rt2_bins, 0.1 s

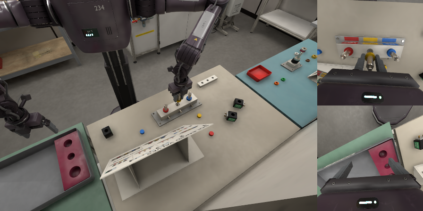R 440 -322 1002, 0 0 -100, 0 100 0, 110. L 337 332 956, -1 0 -100, -29 96 0, 30. Base. Camera 834 143 1620, -58 9 -81, 18 98 -2

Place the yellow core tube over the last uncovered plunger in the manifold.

0 128 128 128 128 128 128 0 129 128 123 128 128 128 255 128 128 128
